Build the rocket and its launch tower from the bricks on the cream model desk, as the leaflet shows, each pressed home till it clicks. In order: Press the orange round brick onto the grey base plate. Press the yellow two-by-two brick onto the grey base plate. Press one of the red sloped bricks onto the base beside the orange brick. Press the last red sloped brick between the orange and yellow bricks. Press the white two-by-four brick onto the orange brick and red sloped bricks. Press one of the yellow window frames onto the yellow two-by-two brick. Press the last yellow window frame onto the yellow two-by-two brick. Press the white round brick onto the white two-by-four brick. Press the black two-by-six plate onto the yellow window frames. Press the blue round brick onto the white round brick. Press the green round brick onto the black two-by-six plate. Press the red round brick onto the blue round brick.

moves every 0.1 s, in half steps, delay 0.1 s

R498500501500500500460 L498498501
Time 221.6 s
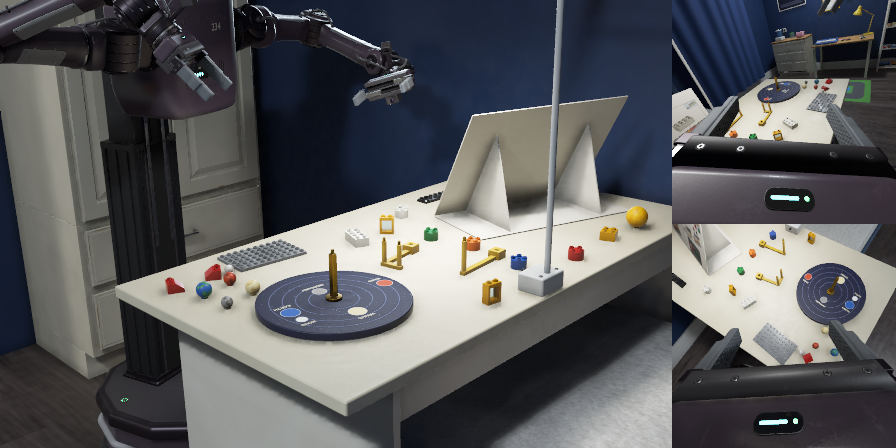C518 R445562646567573489483501401110e328536656 L525583746470507405409528531110e484553863

R513504502499502498460 L503506495506498500500
R537510503499506496460 L511516485515494503500
R562518502499510493500 L522526476525492505500
R578524501496514490500 L528536468532490507500
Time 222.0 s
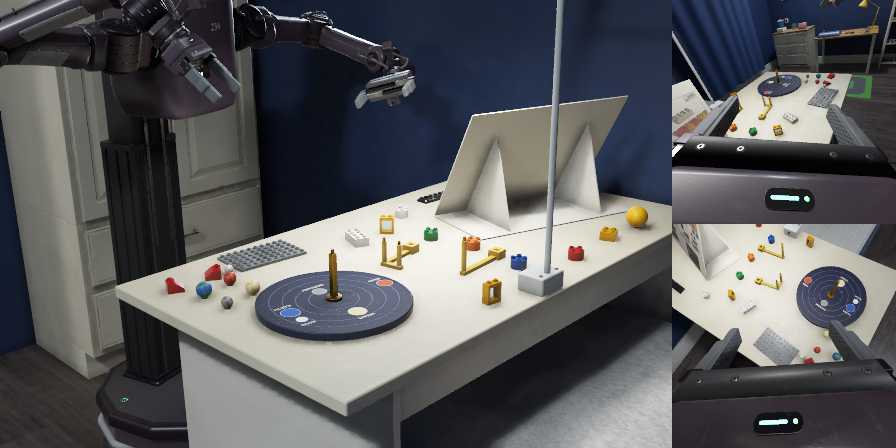C518 R451564646568572487480501402109e332537652 L527585744472514405408525531110e485554863

R585528503496514490460 L529544467535490507500
R585530506496514490464 L526546469536492506500
R583534505495514488500 L525550471536494506500
R582538506495514488500 L525552471536494506500
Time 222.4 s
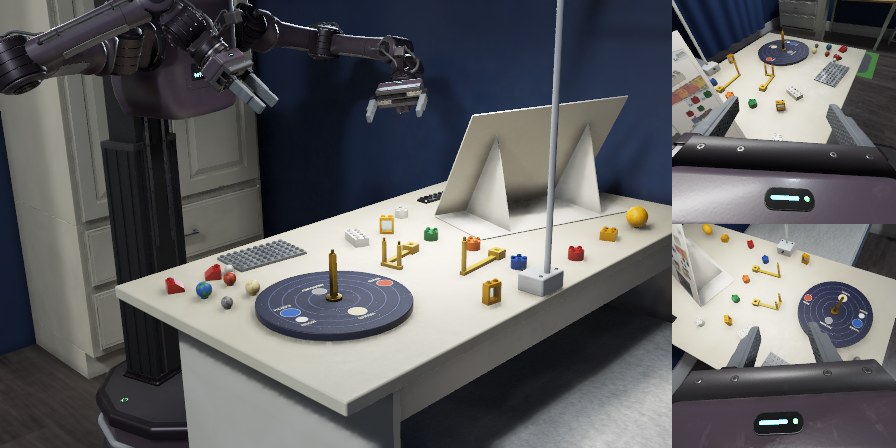C518 R470571646572566478470501405052e352545638 L534595736477537410405512529110e492562855

R579542506496514490500 L522550473534494505500
R578542504495514491500e589540487 L519542479528496505500
R568538502495512491500e575536498 L511528488520498504500
R555532503496510493500e557534501 L502510496
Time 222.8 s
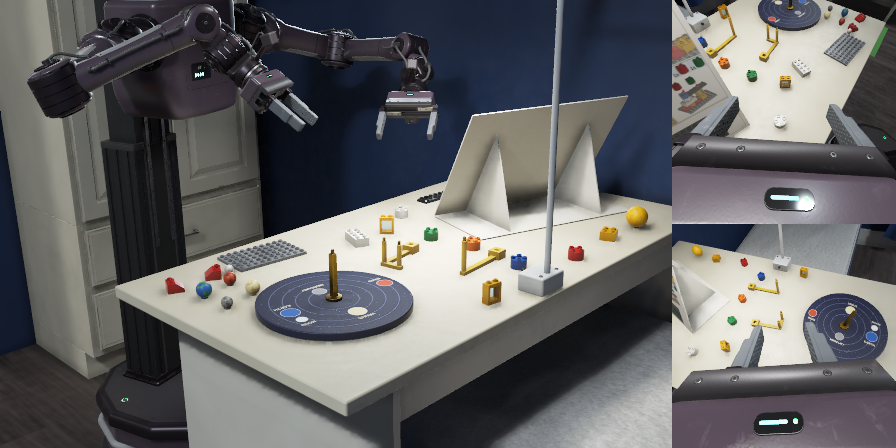C518 R488580647573560468460500408051e373556633 L539606730478556420404501528110e501566842

R532522504496508495500
hold
R498498501
hold
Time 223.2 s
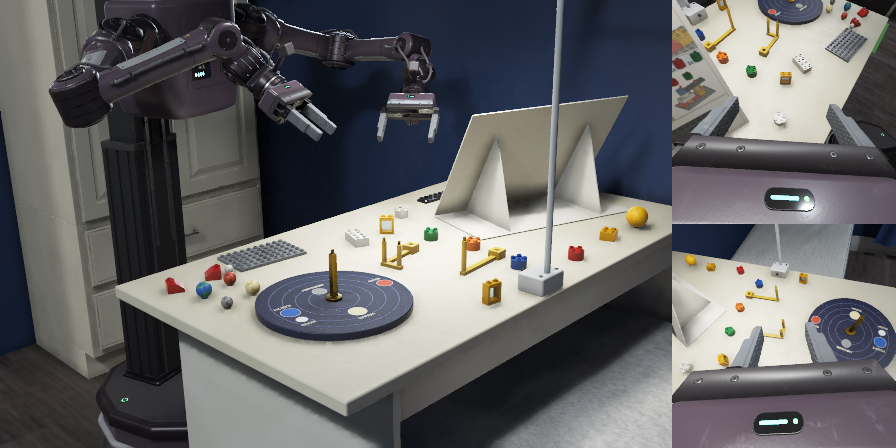C518 R495584648573557464456499410051e382560633 L539607730477557421404500527110e502566840

hold
hold
hold
L496496501
R496496501
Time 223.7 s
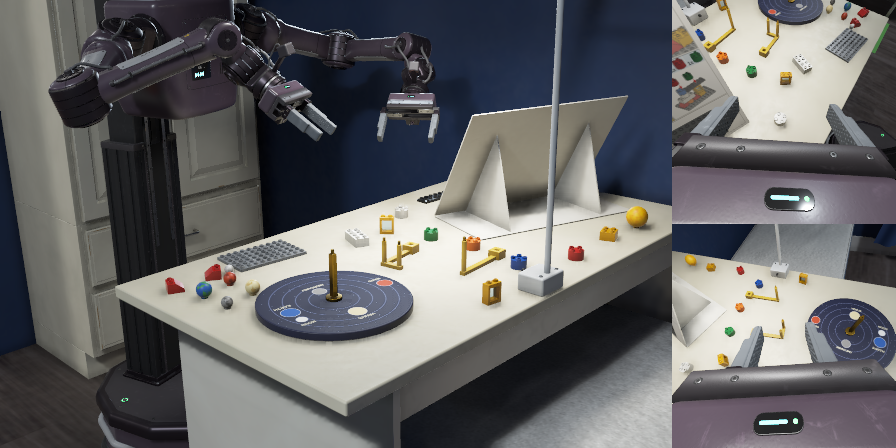C518 R495584648573557464456499410051e382560633 L539607730478557421404500527110e502566840

hold
R497498500
hold
B501499500
B508492500
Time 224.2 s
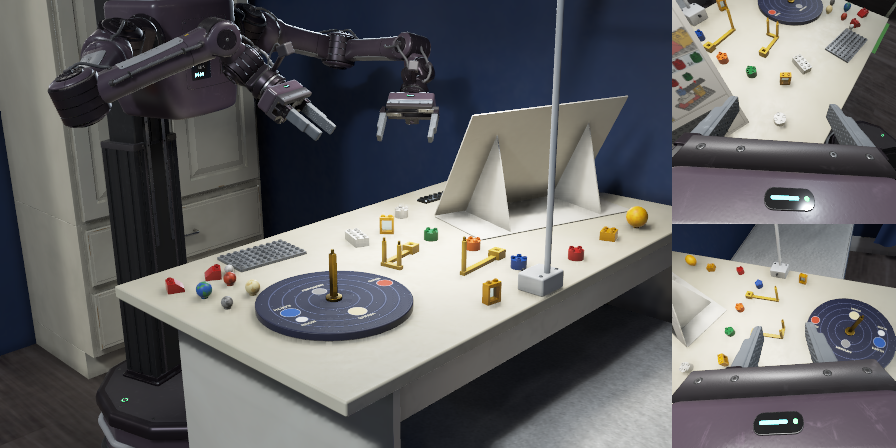C518 R495584647574557464456499410051e381560633 L539606730478557421404500527110e502566840

B519482499
B527475499
R501506486503500500500 B526475499
R499502496 B518483499
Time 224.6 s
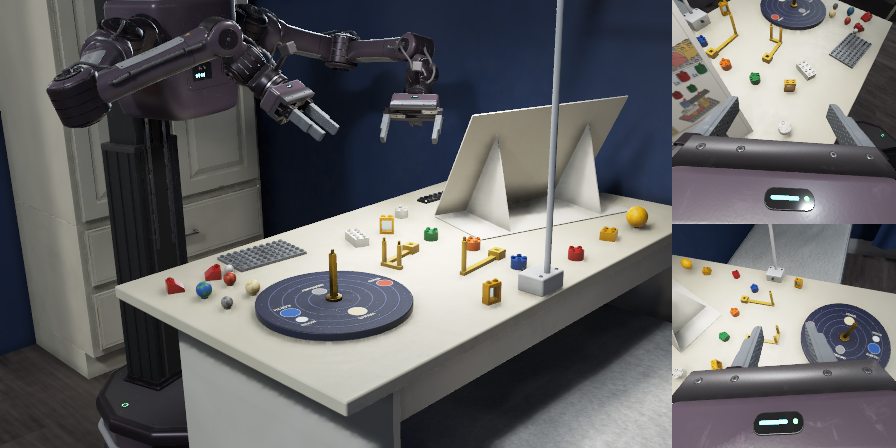C518 R498584636573558464456500410051e385560620 L542606718477557421404500528110e506566826

hold
hold
hold
hold
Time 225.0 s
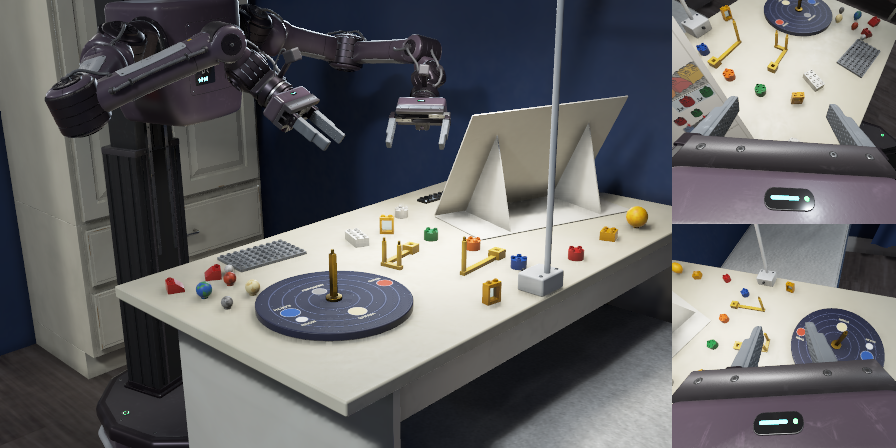C518 R498584631574558464456500410051e385560617 L543606714477558421404500528110e506566825

hold
hold
hold
hold
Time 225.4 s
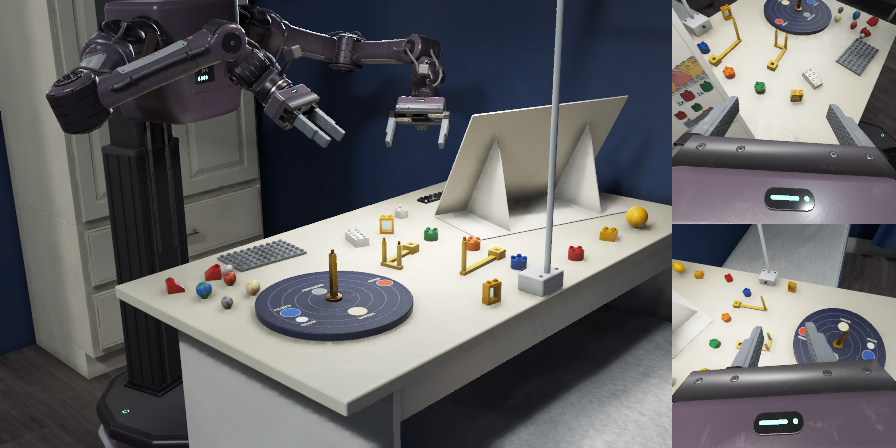C518 R499584632573558464456500410051e385560618 L543607714477557421404500528110e507566825

hold
hold
R522516510500494500500
R550536520501488502500
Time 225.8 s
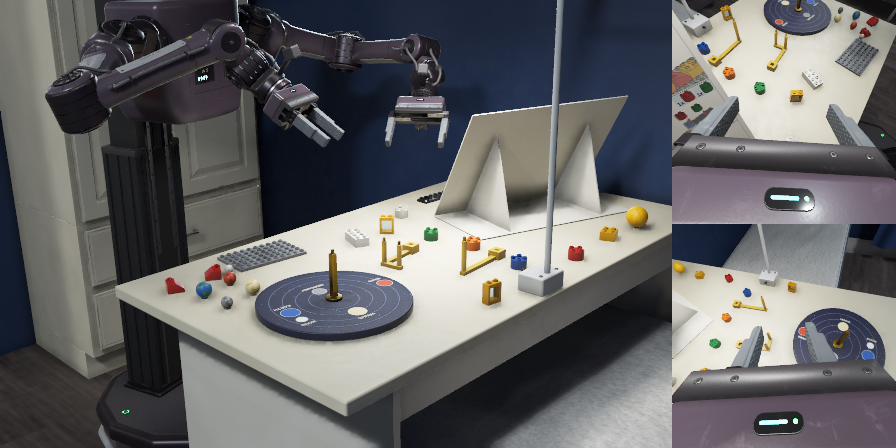C518 R498584632573557464456500410051e385560618 L543606715477557421404500528110e507566825

R569550530501484502500
R578554538501482502500
R581558541500480503500
R582556540500480503500
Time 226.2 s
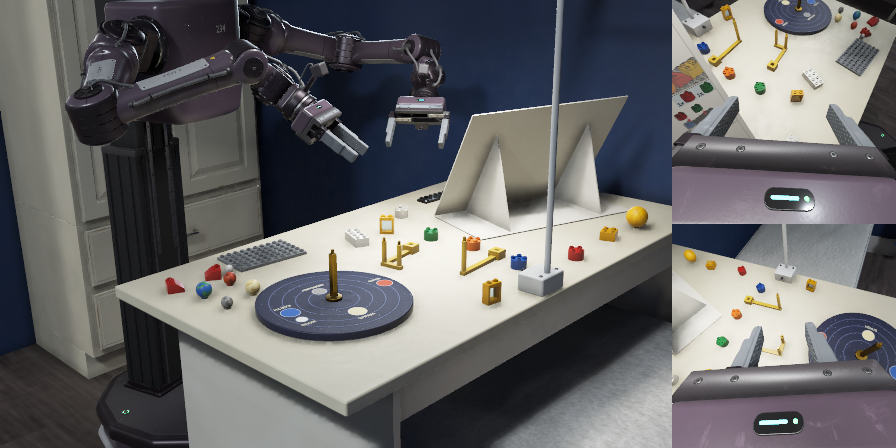C518 R513594638576559473466500406051e394567620 L543606714477557421404500528110e507566825

R581558538501480502500
R579558540501478502500
R581558538501478502500
R582556540501480502500
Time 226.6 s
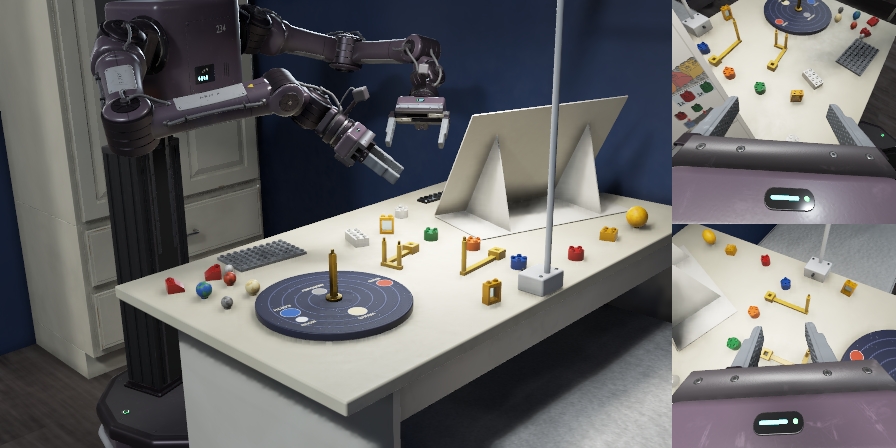C518 R532608647578561485481500402051e407573625 L543606715477557421404500528110e507566825

R582556540500480503500
R581556538500480503500
R580558537501480502500
R574558536500480500500
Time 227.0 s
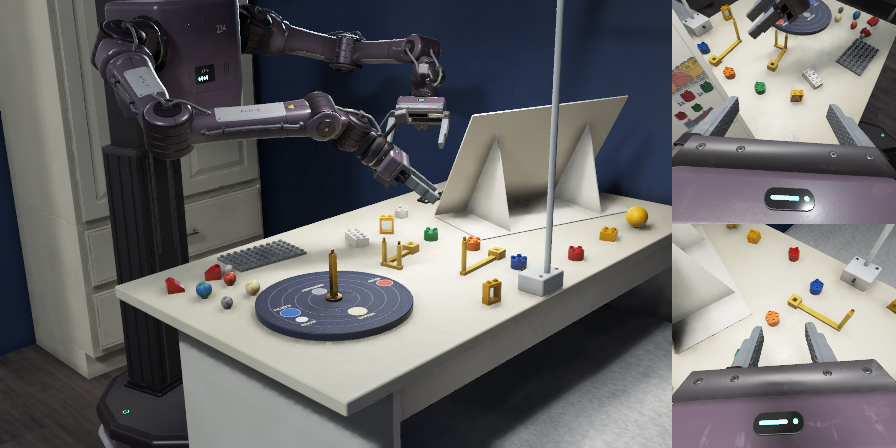C518 R550621655577563497497500400051e423576633 L543606715477557421404500528110e507566825

R559554528500484500500
R540550518500490500500
R518530508500494500500
hold
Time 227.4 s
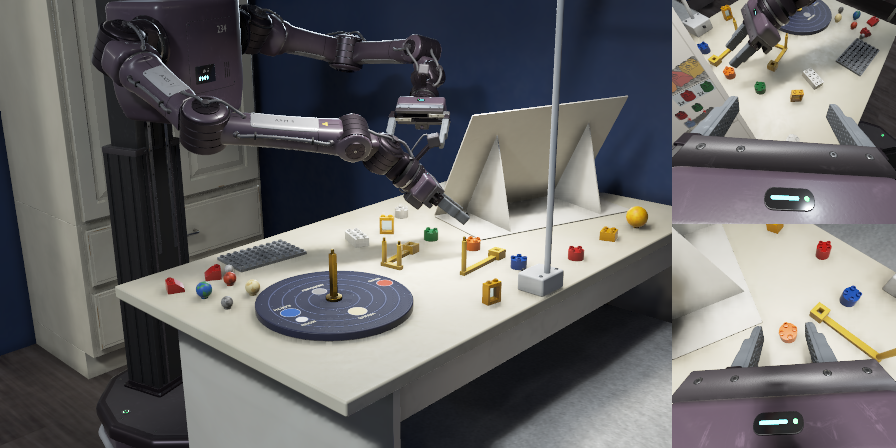C518 R564634661576564506508500400051e436577645 L543606715477557421404500528110e507566825

hold
hold
R497498500
hold
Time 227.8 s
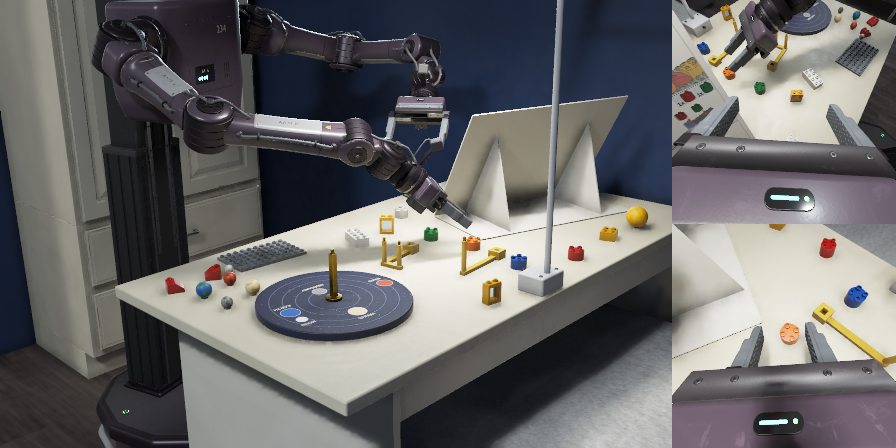C518 R565635662576564507509500400051e437577646 L543606715477557421404500528110e506566825

R507506499500500500491
R524520495
R530532495
R519538497
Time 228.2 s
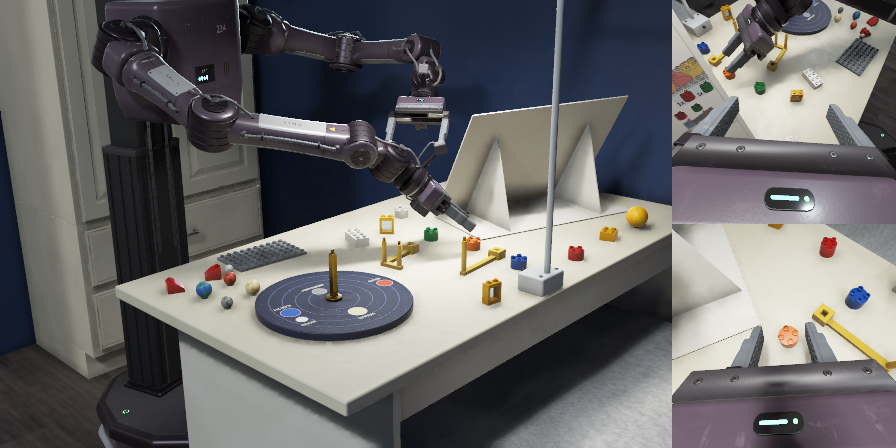C518 R569639661576564507510500400042e443577652 L543606715477557421404500528110e507566825

R506536498
R496530498
R494516500
R494506500
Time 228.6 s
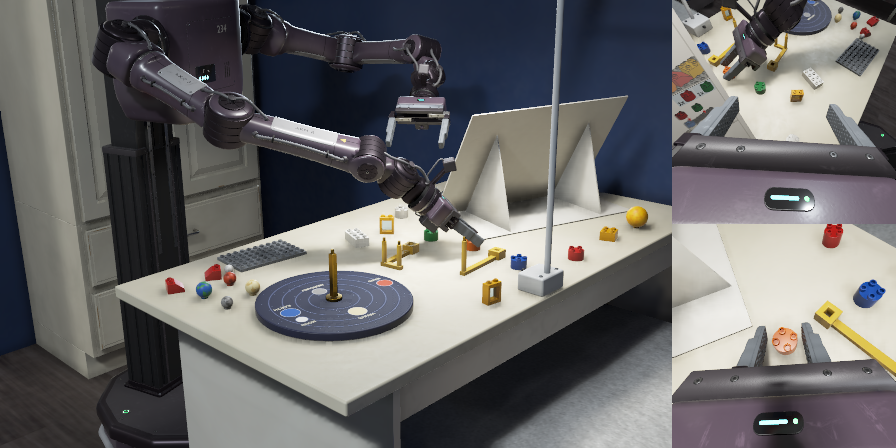C518 R571646660576564507510500400042e445578658 L543606715477557421404500528110e507566825

hold
hold
hold
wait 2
R493496501
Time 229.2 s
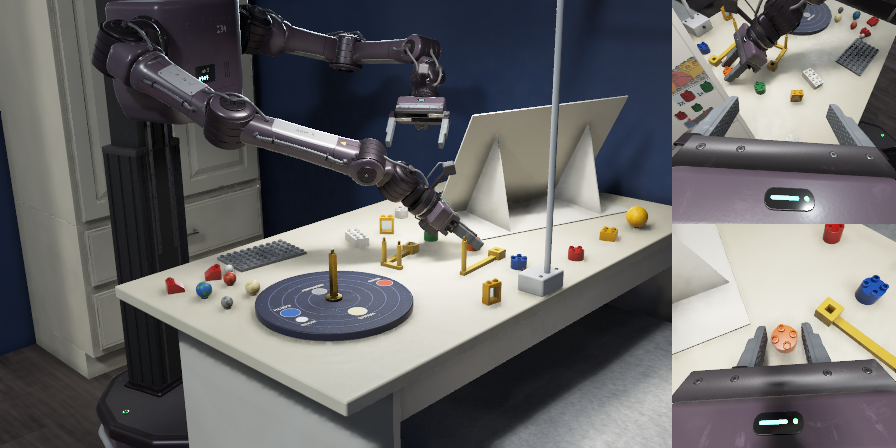C518 R571647660576564507509500400042e445578658 L543606715477557421404500528110e507566825

hold
hold
hold
R496498501500500500460
R494498500500500500460
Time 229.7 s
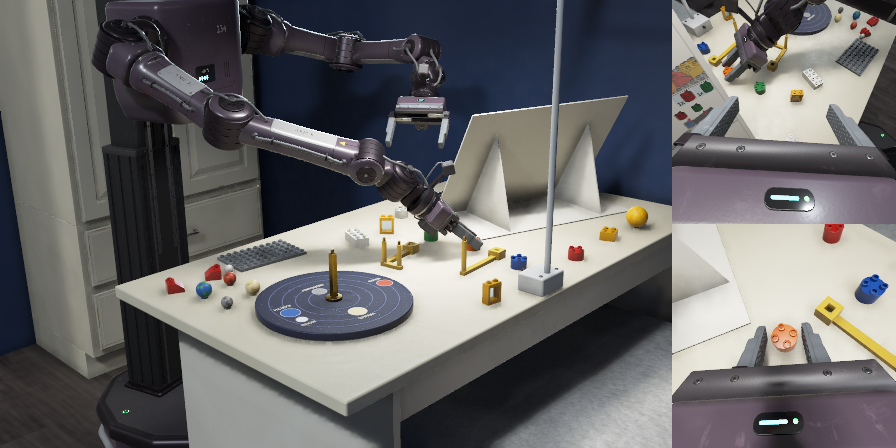C518 R571647660576564507509500400042e445578657 L543606715477557421404500528110e507566825

R494496500500500500460
R494496500500500500463
hold
hold
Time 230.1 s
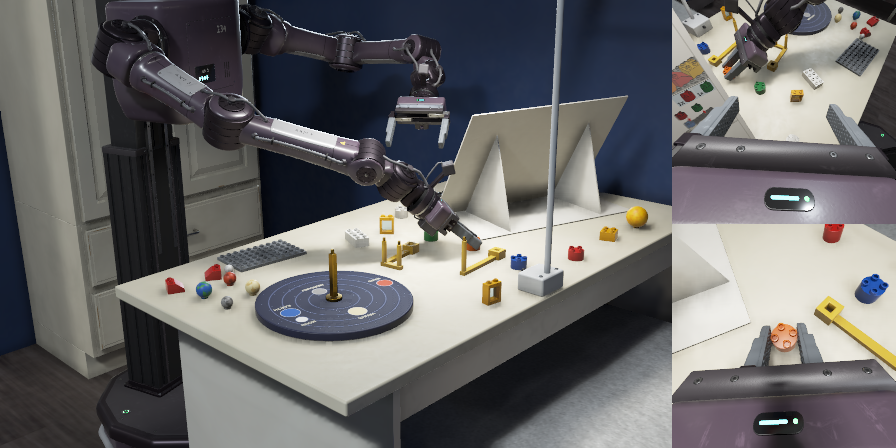C518 R571647660576565507509500400030e445578657 L543606715477557421404500528110e507566825

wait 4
R494480500
R489460499
R469446498500492500500
R445440498500484500500
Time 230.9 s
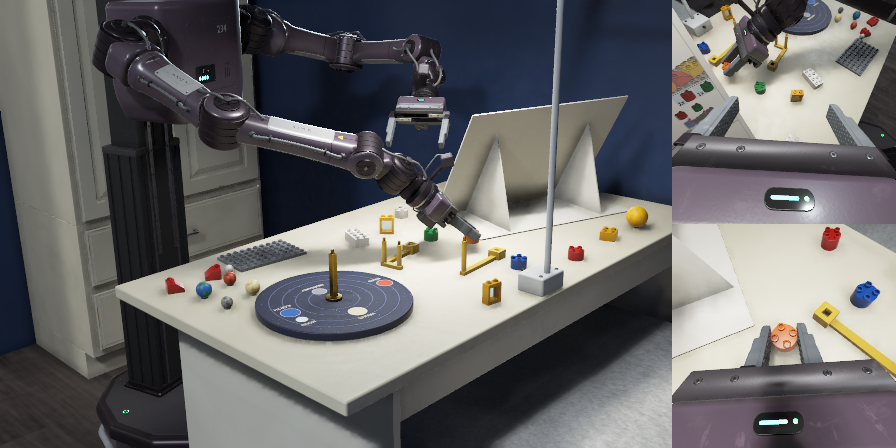C518 R569641661576565508510500401030e443577654 L543606715477557421404500528110e507566825

R421440494502478499500
R407444496502472499500
R398454496500468500500
R394460497500468500500
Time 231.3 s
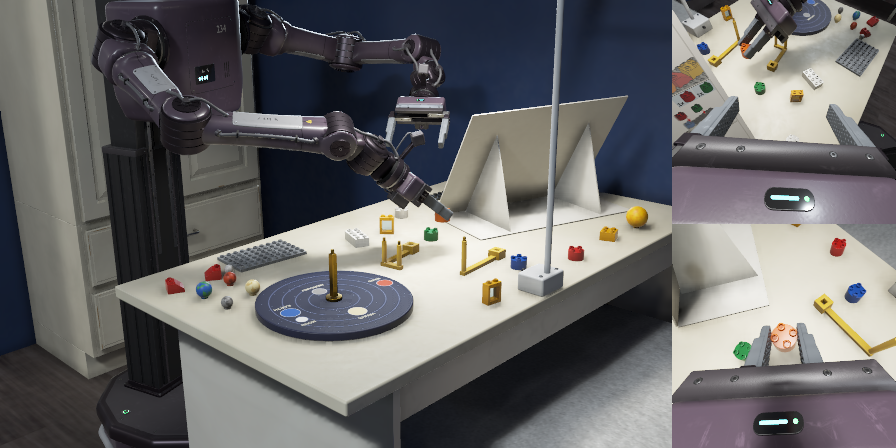C518 R549628659573564523530499405030e424574632 L543606715477557421404500528110e507566825

R391470497501468502500
R388478496501466502500
R387484495501466502500
R386490493503466500500
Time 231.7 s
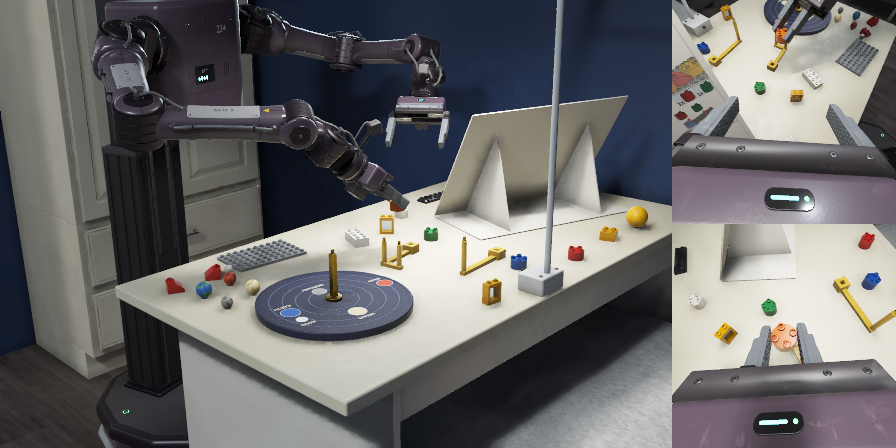C518 R528623659567564538550499413030e409570624 L543606715477557421404500528110e506566825

R384498495502466499500
R384506495500466500500
R384512495501466502500
R386518493501466502500
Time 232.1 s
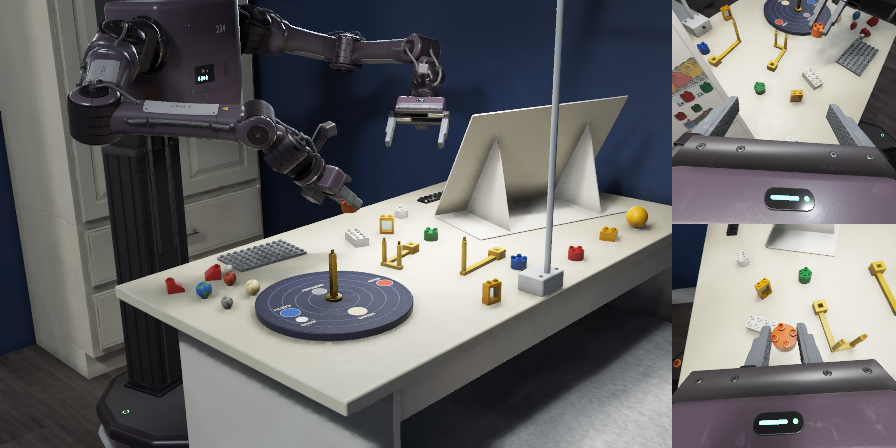C518 R503623657555564553570499428030e392566619 L543606715477557421404500528110e507566825

R387526495500466500500
R390534495502466499500
R394540494503468500500
R398546493501472502500
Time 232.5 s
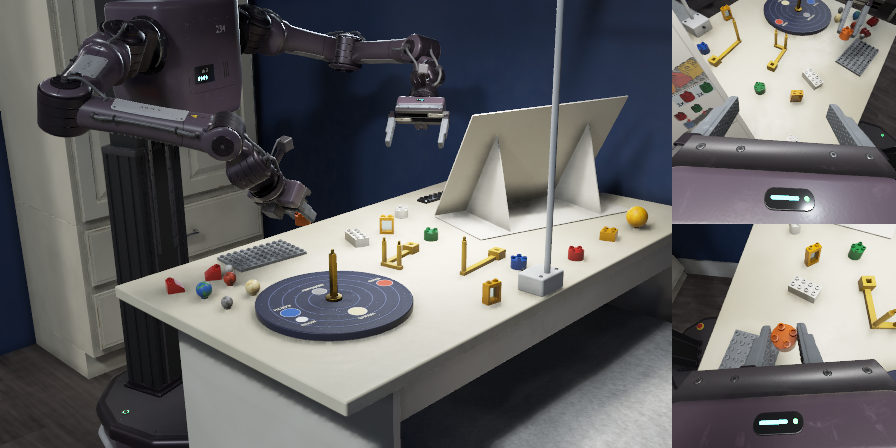C518 R479630656541564565585499448030e379562618 L543606715477557421404500528110e507566825

R415546494500476500500
R436540497500482500500
R465524499500490500500
hold
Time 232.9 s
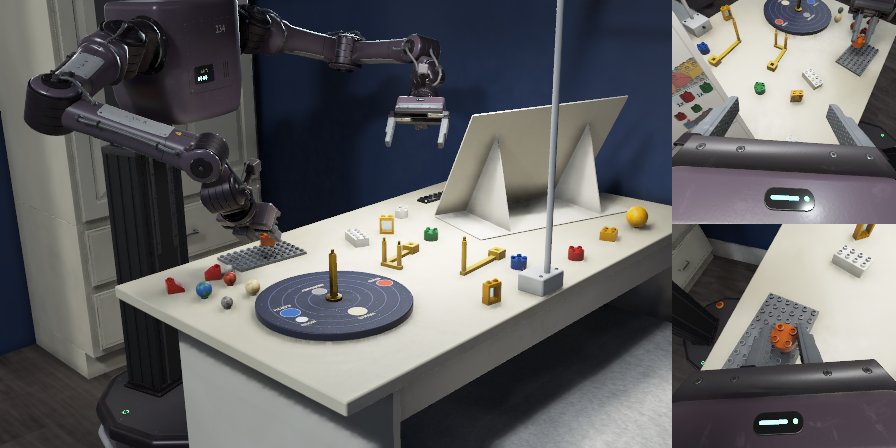C518 R463639655530564571592500462030e374561619 L543606714477557421404500528110e507566825

hold
hold
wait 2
R501500502
R503500503
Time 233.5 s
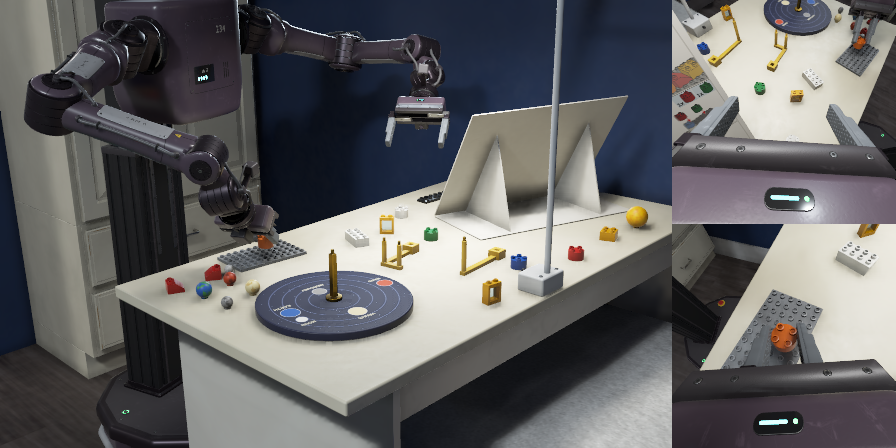C518 R462639655529564571593500462030e374561619 L543606714477557421404500528110e507566825

hold
hold
hold
R503500513490500504500
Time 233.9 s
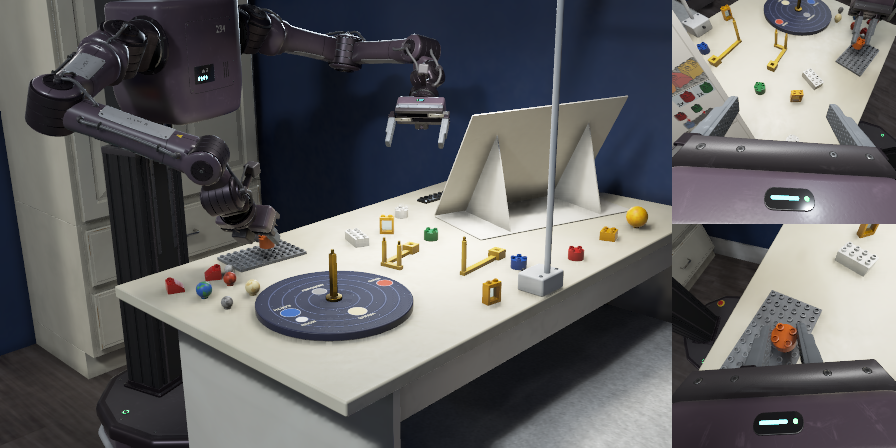C518 R463639655529564571593500462030e374561619 L543606714477557421404500528110e507566825

R508504527482502507500
R510504533478502508500
R510506533477502507500
R507508526481502506500
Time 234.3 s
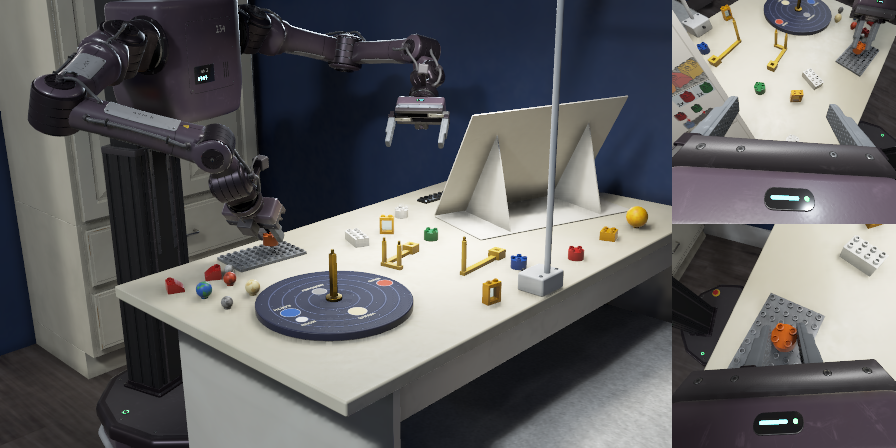C518 R465640660526574562592499461030e375561619 L543606715477557421404500528110e507566825

R504510517488502505500
R502510509494502502500
R500508503
R497508503
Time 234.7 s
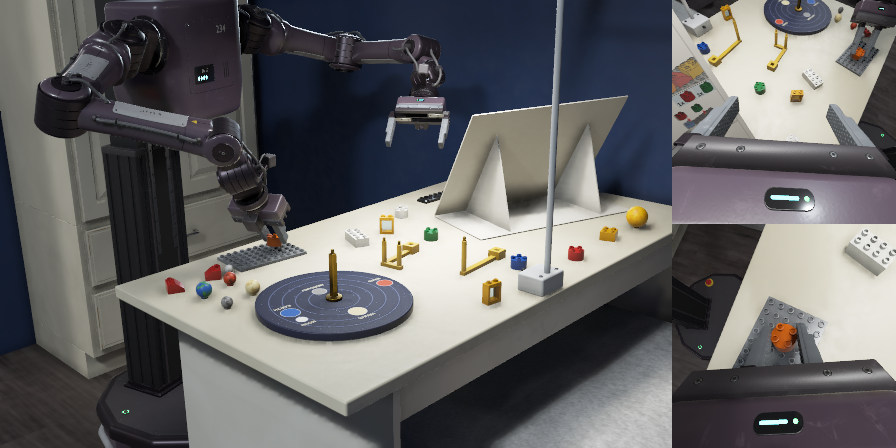C518 R466643664525579555592499460030e378562619 L543606715477557421404500528110e507566825

R497510503
R496514501
R493518501
R490524501
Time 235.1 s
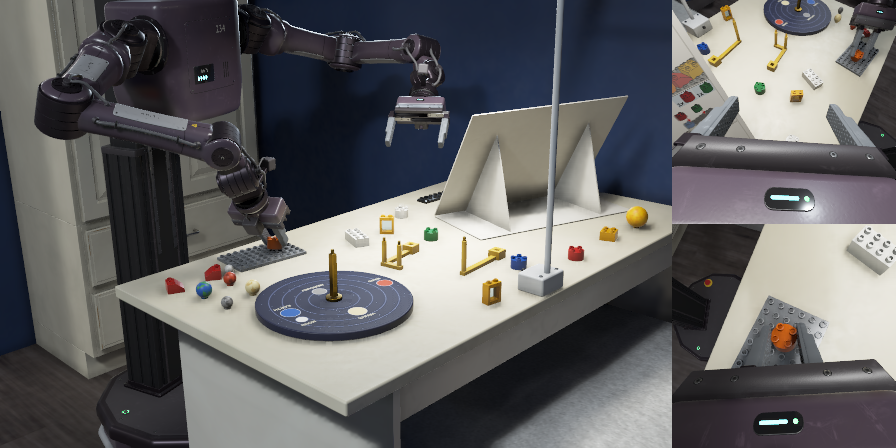C518 R466644664526579556592498460030e378563619 L543606715477557421404500528110e507566825

R489530502
R490530504
R490528504
R494516502
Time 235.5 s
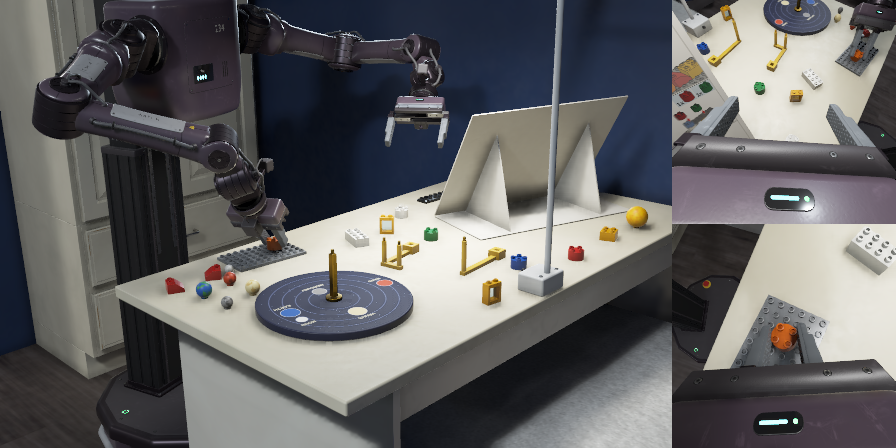C518 R466645664527578557592497460030e377563619 L543606715477557421404500528110e507566824

R498506501
R498504501497500505500
hold
hold
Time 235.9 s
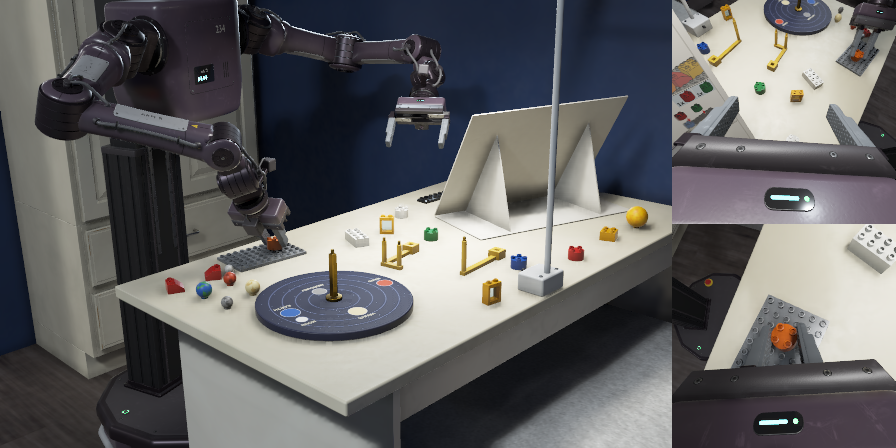C518 R466644664525579556592499460030e378563619 L543606714477557421404500528110e507566824

hold
R491520502499506498500
R485536505499510498500
R483538504498508504500
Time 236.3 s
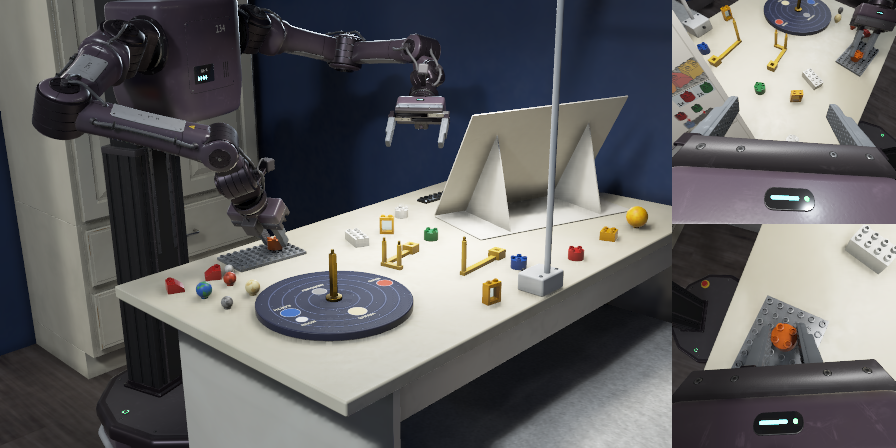C518 R466645664529578555590496458030e377563619 L543606715477557421404500528110e507566825

R484536503
R491514502
R496498501
R497494500
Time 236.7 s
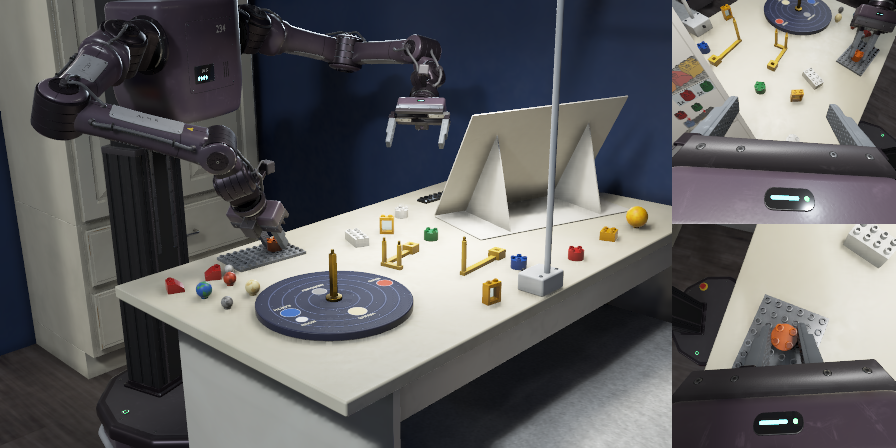C518 R466646664528579554590498456031e376563619 L543607715477557421404500528110e507566824

hold
hold
hold
R498490501498502501500
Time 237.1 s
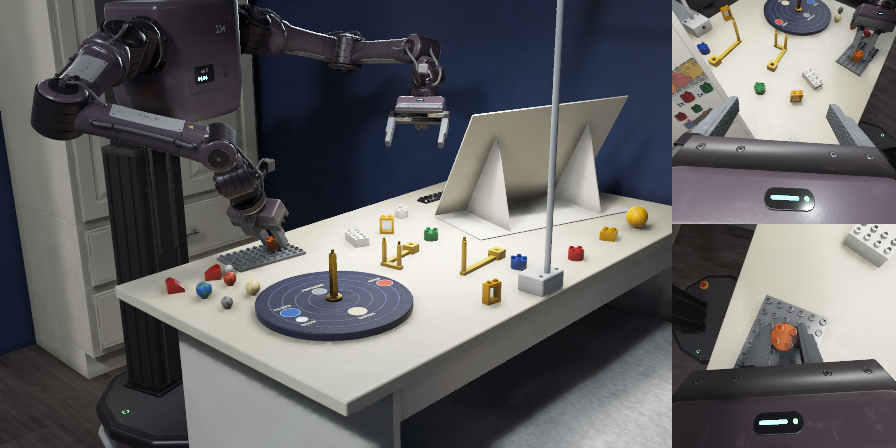C518 R466645664528580554590498456031e377563619 L543606715477557421404500528110e507566825

R498482501498506504500
R498488501500506506500
R498498501500506506500
R500502503
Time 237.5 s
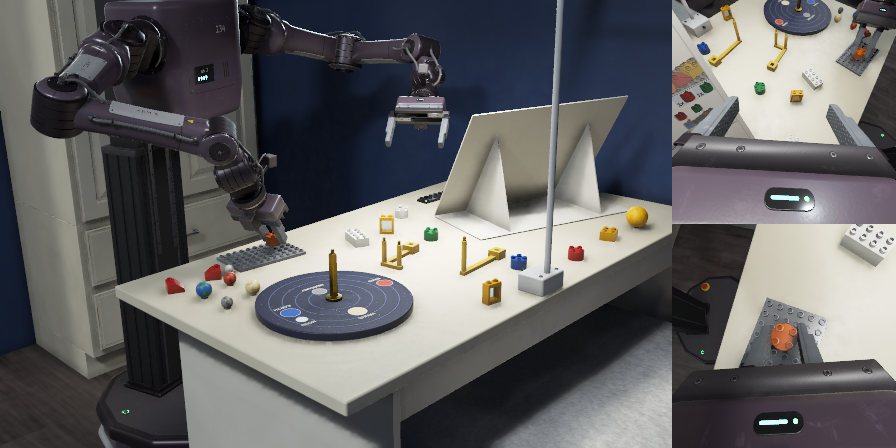C518 R466643664527581552588501452031e376562619 L543606715477557421404500528110e507566825

R498504501
R497504500
R496502498
R499500498
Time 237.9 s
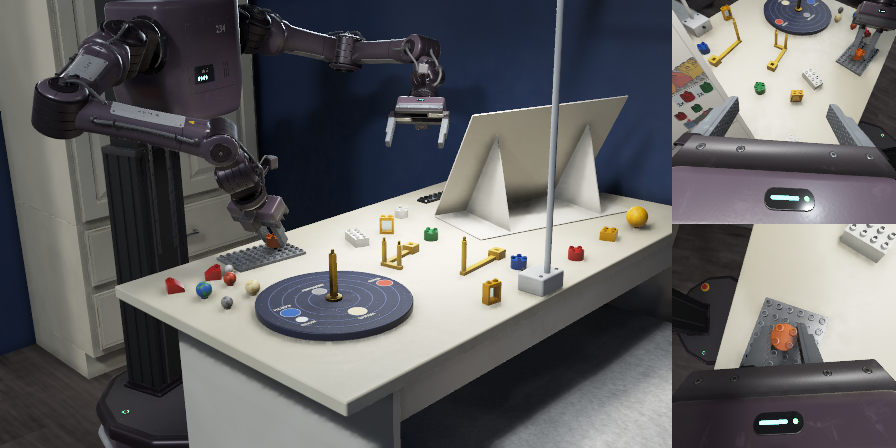C518 R466644664527581552587502452031e377562619 L543606715477557421404500528110e507566825

R502500499
R503500503
R501500507
R497500505
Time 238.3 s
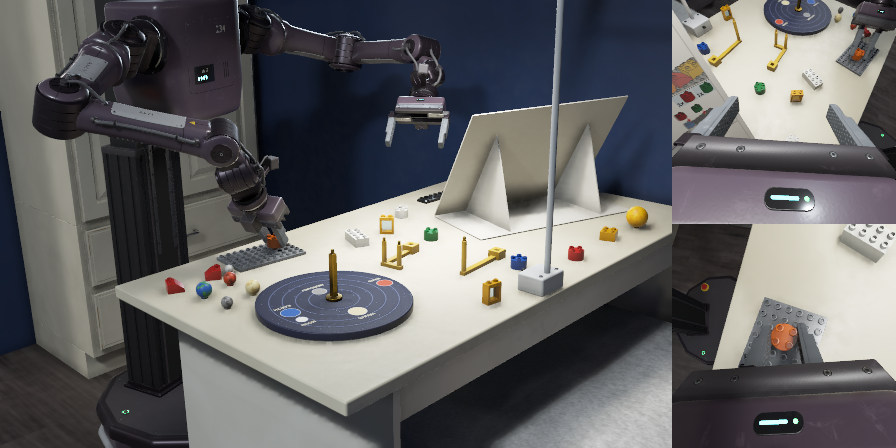C518 R466644664527581552587502452031e377563619 L543606714477557421404500528110e507566825

R494500502
R494500500
R499502498
R497510500
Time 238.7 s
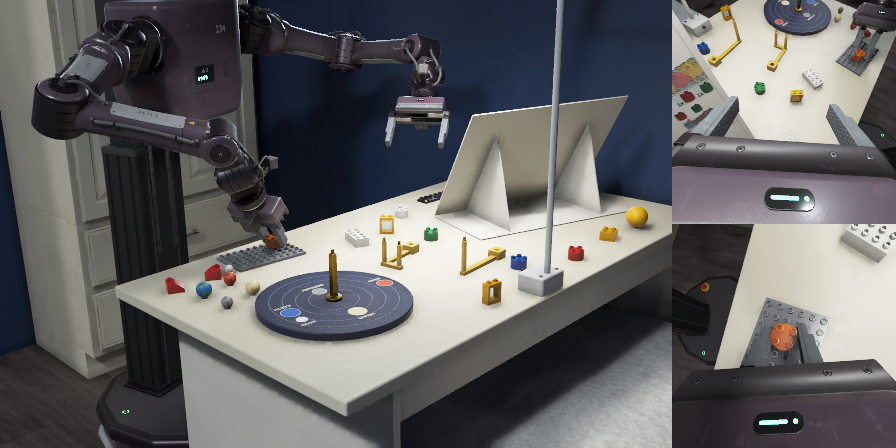C518 R466644664527581552587502451031e377563619 L543606715477557421404500528110e507566825

R494516502
R491516502
R491518502
R491520502
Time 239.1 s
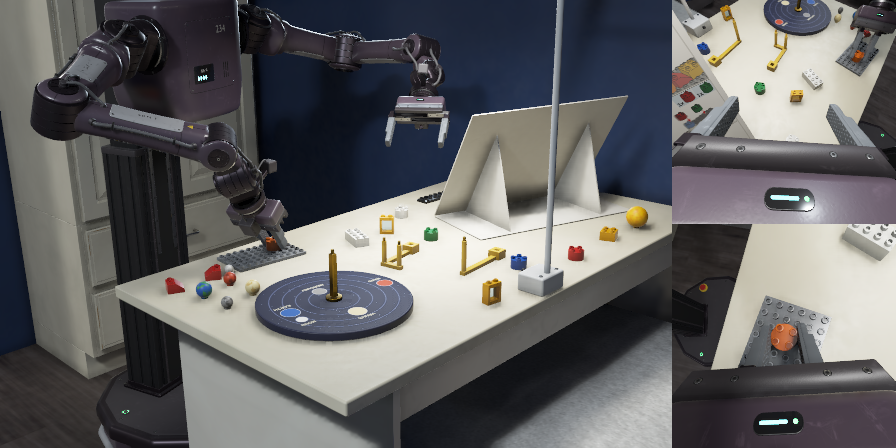C518 R466646664529580552587500451031e376563619 L543606715477557421404500528110e507566825

R491518502
R496506501
R499496498
R502494499
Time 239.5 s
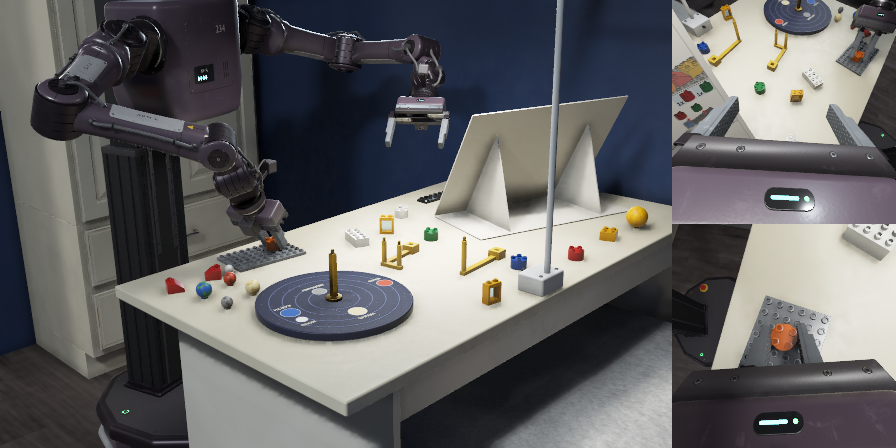C518 R466646664528581552587501452030e376563619 L543607715477557421404500528110e507566825

hold
hold
hold
R498490501500502500500
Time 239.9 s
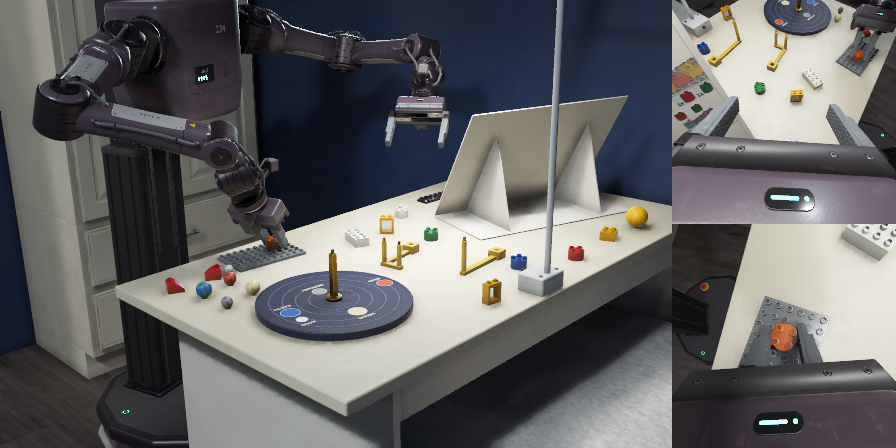C518 R466645664527581552587502452030e377563619 L543606715477557421404500528110e507566825

R498482501502504499500
R497486500502506499500
R497496500
R498504501500502500500
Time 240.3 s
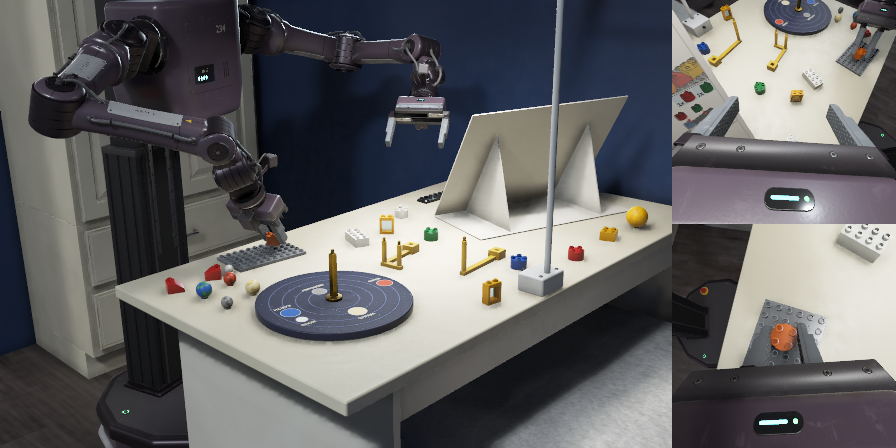C518 R466643664529581551586502449030e375562619 L543606715477557421404500528110e507566825

R498506501
R497504500
R496500498
R499500498
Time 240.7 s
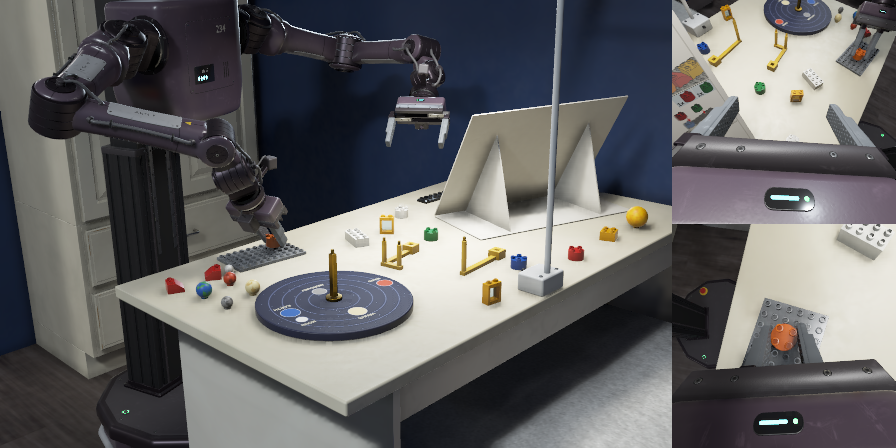C518 R466644664529581551586502448030e375562619 L543606715477557421404500528110e507566825

R504500499
R505500503
R501498507
R494498508
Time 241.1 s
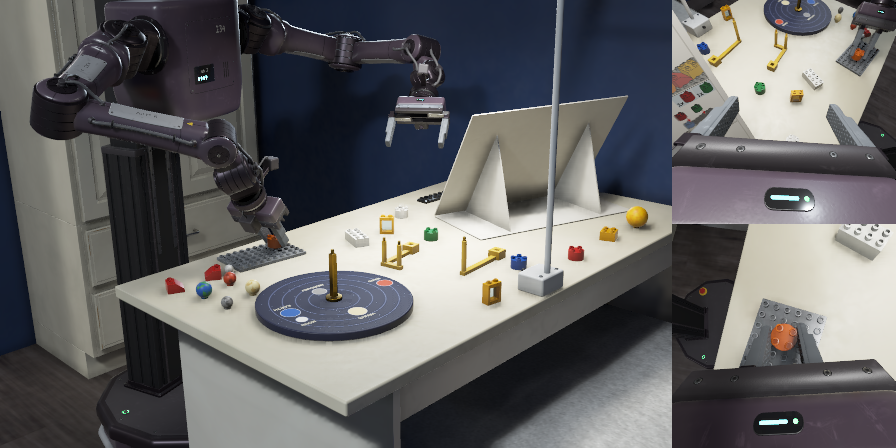C518 R467644664529581551586502448030e376563619 L543606714477557421404500528110e507566825

R490500504
R494500500
R500502497
R499510498
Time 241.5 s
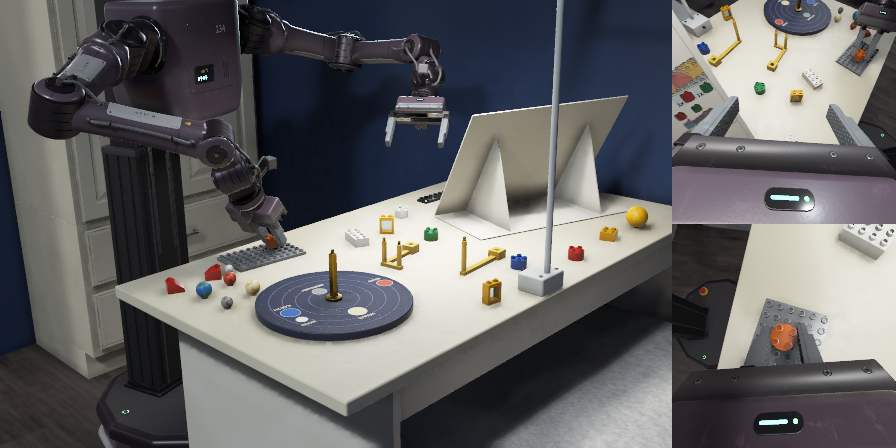C518 R466644664529581551586502448030e375563619 L543606715477557421404500528110e507566825

R496516501
R493516504
R491518502
R490518504
